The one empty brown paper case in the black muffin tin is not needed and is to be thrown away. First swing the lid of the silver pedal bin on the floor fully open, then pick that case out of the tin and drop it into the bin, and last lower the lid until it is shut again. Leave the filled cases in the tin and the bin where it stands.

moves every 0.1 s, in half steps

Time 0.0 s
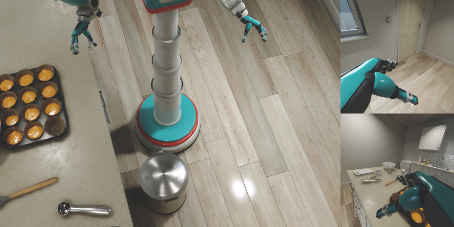C565 R428810459535559428427470439063t510492581i514569582m503570583r492570580l481569568e410752482 L576815472505563422400499492063t510508581i514431582m503430583r492430580l481431568e535797547

R502498502 L502500502
E500490
E500467
E499441
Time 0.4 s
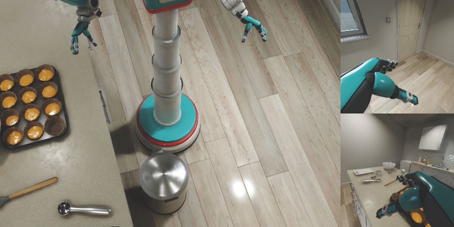C565 R428810459535559428427470439063t510492581i514569582m503570583r492570580l481569568e410752482 L576815472505563422400499493063t510508581i514431582m503430583r492430580l481431568e535797547

E499428
E499436
hold
hold
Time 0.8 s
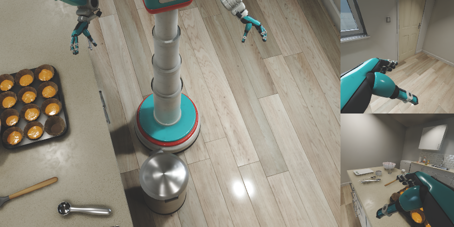C565 R428810459535559428427470439063t510492581i514569582m503570583r492570580l481569568e410752482 L576815472505563422400499492063t510508581i514431582m503430583r492430580l481431568e535797547

hold
hold
hold
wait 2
R506498497504488503500 L502500502498502500500
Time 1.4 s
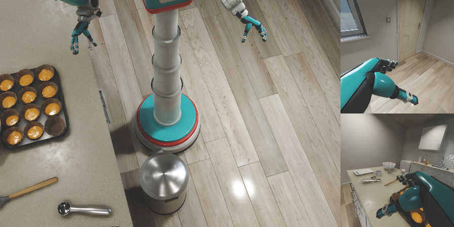C565 R428810459535559428427470439063t510492581i514569582m503570583r492570580l481569568e410752482 L576815472505563422400499492063t510508581i514431582m503430583r492430580l481431568e535797547

R511498491511476509500 L502500504498504498500e513494510
R516498484518460514500 L502500504498506498500
R519496477522448515500 L502500502498508496500
R523498473524442515500 L504500501496510497500
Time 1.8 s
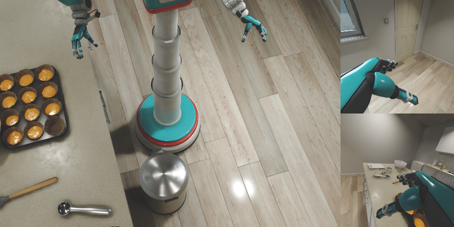C565 R431810456547570447448473419063t510492581i514569582m503570583r492570580l481569568e411743481 L576815472503561421400500497063t510508581i514431582m503430583r492430580l481431568e538796549

R526502468522438513500 L502500502496510497500
R532506466520436512500 L502502502495512495500
R538512463517434510500 L502502502495512495500
R545522460511432507500 L500502502495514495500
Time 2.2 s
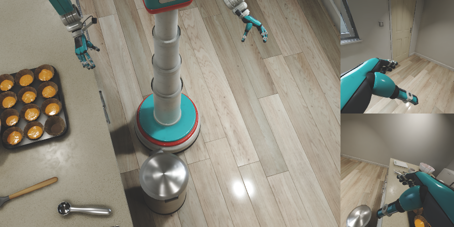C565 R438811449557580483494484402063t510492581i514569582m503570583r492570580l481569568e413737479 L576816472498559419400504505063t510508581i514431582m503430583r492430580l481431568e540794551

R551532459505434505500 L500502502495514493500
R554540463496444502500 L500502502495514493500
R556546467490454499500 L500500502495512495500
R559552472481464496500 L500500502496512497500
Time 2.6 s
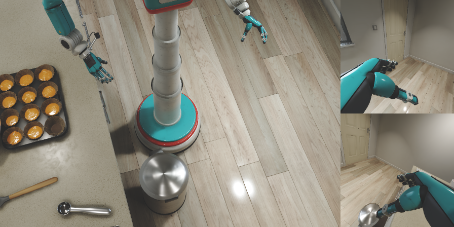C565 R447819442558581505531484406063t510492581i514569582m503570583r492570580l481569568e411750478 L575816472493556418401508514063t510508581i514431582m503430583r492430580l481431568e542793553

R566562479469472496500 L500502502495512495500
R575570490457480495500 L500502502495512495500
R583574501447492497500 L500500502495510495500
R582574512439504498500 L502500502495510495500
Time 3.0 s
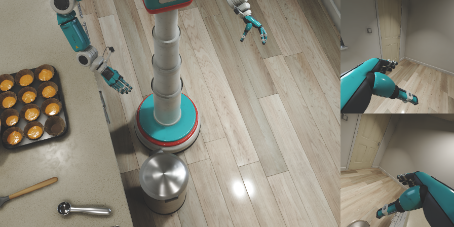C565 R464834437560579491546457422063t510492581i514569582m503570583r492570580l481569568e417777483 L575816471488554416404513523063t510508581i514431582m503430583r492430580l481431568e543792554

R575568521436514500500 L502500502495510495500
R568558524438520504500 L500500502496508497500
R558550525444524505500 L500500502498506498500
R547540522454524506500 L500500502498506498500
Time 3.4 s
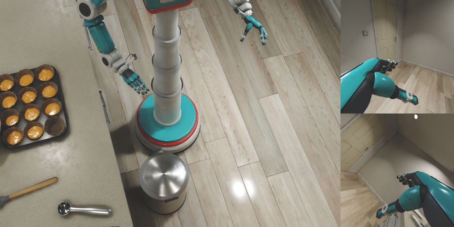C565 R477847440555568450539427443063t510492581i514569582m503570583r492570580l481569568e435797495 L575816471484552416405517528063t510508581i514431582m503430583r492430580l481431568e545791554

R532526516468518504500 L500498502498506496500
R519514510482510502500 L500498500
R507504505492504501500
R500500502
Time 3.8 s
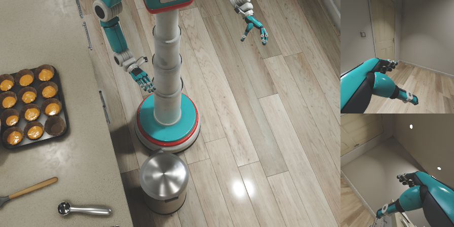C565 R482851442548559435535420452063t510492581i514569582m503570583r492570580l481569568e445802497 L575816471483551416407519530063t510508581i514431582m503430583r492430580l481431568e546791554

hold
hold
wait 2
R498500502
L499498504
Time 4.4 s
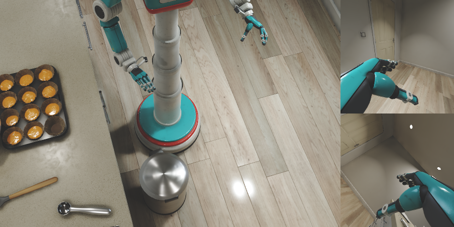C565 R482851442548559436535420452063t510492581i514569582m503570583r492570580l481569568e445802497 L575816471483551416407519530063t510508581i514431582m503430583r492430580l481431568e545791554

hold
R498498500
hold
hold
R500502502 L500502500
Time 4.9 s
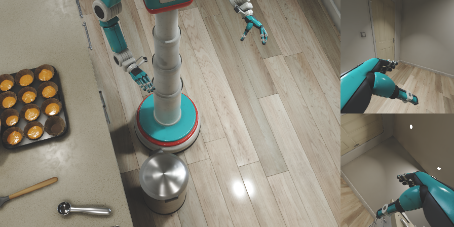C565 R482851442548560436535420452063t510492581i514569582m503570583r492570580l481569568e445802497 L575816472483551416407519530063t510508581i514431582m503430583r492430580l481431568e545791555

R500508502e505508505 L500508500e500508498
R498514502e503516506 L498514502e498516498
R498520502e501522504 L498520502e496524501
R500526500e500528502 L498526502e496530499
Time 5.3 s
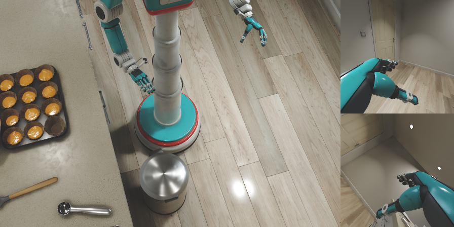C565 R482854442548560436535420452063t510492581i514569582m503570583r492570580l481569568e446805497 L575819471483551416407519530063t510508581i514431582m503430583r492430580l481431568e545794554

R500534500e500536502 L500534502e496536499
R500540500e500540500 L500540500e496542499
R498546502e504544498 L500544500e496544497
R498552502e509544493 L498550502e494546497
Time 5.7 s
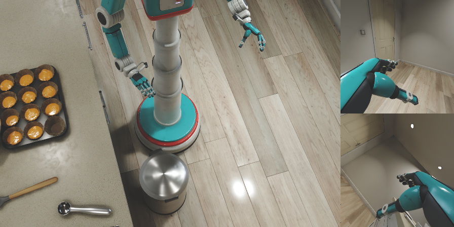C565 R482862442548560436536420452063t510492581i514569582m503570583r492570580l481569568e446813497 L575827471483551416407519530063t510508581i514431582m503430583r492430580l481431568e544802554

R500550502e509544493 L498552502e494546497
R500546500e505544495 L498548502e496544497
R498542500e500542500 L500540502e498542498
R498540502e496542502 L500538502e500542500
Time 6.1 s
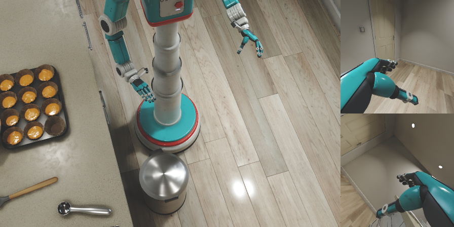C565 R482873442548559436535420452063t510492581i514569582m503570583r492570580l481569568e448823496 L575838471483551416407519530063t510508581i514431582m503430583r492430580l481431568e543812553

R498544502e500542500 L498544502e498544498
R500542502e498542502 L498542502e498542500
R500540500e498542502 L500540500e500542500
R500542500e500542500 L500542500e500542498
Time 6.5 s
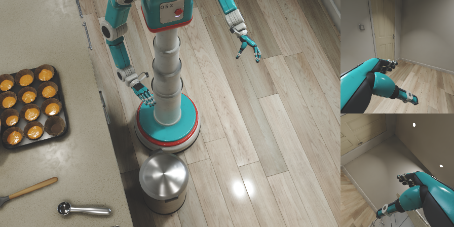C565 R482882442548560436536420452063t510492581i514569582m503570583r492570580l481569568e447832496 L575847471483551416407519530063t510508581i514431582m503430583r492430580l481431568e543821553

R500542502e500542500 L500542502e498542498
R498544502e500542500 L498542502e498542498
R498542502e498542502 L498540502e498542500
R500542500e500544500 L498542502e498542498
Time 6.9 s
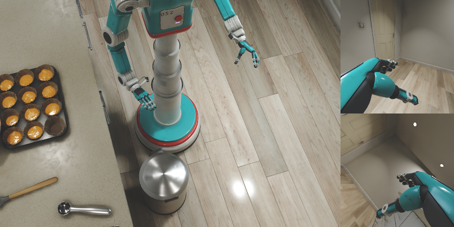C565 R482891442548560436535420452063t510492581i514569582m503570583r492570580l481569568e448841496 L575856471483551416407519530063t510508581i514431582m503430583r492430580l481431568e542830553

R500542500e500542502 L500542502e500542498
R498544502e502544500 L500544500e500544498
R498544502e500542500 L500542500e500542498
R500542502e498542500 L498542502e498542500
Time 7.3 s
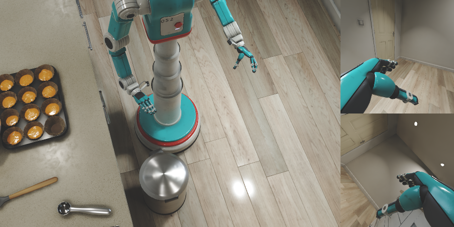C565 R482899442548560436535420452063t510492581i514569582m503570583r492570580l481569568e448850496 L575864471483551416407519530063t510508581i514431582m503430583r492430580l481431568e542839553

R500542502e500542500 L498544502e498542498
R500542502e500542500 L498542502e498542498
R500540500e498542502 L500540502e500542500
R498544500e498544502 L500542502e500542498
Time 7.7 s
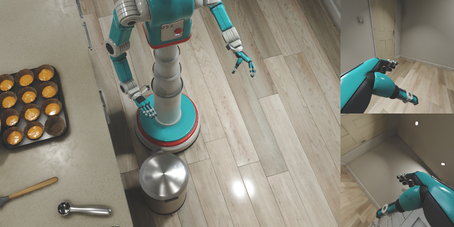C565 R482909442548560436535420452063t510492581i514569582m503570583r492570580l481569568e448860496 L575875471483551416407519530063t510508581i514431582m503430583r492430580l481431568e542848553

R498546502e500544500 L498546502e498544498
R500542502500500500500e498542502 L498542502e498542498
R500542502e498542500 L500542500e500542498
R498542500e500542500 L500544502e500542498
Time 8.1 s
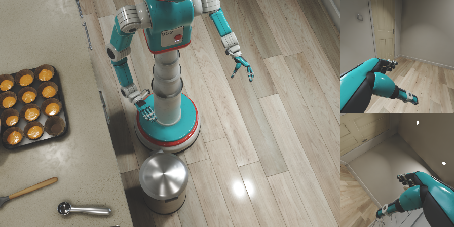C565 R482918442548560436536420452063t510492581i514569582m503570583r492570580l481569568e447869496 L575883472483551416407519530063t510508581i514431582m503430583r492430580l481431568e541857552

R498544500e500542500 L498544502e498542498
R500542502e500542500 L498542502e498542498
R500540502e498542500 L500540502e500540498
R498540502e498540502 L500538502e500540498
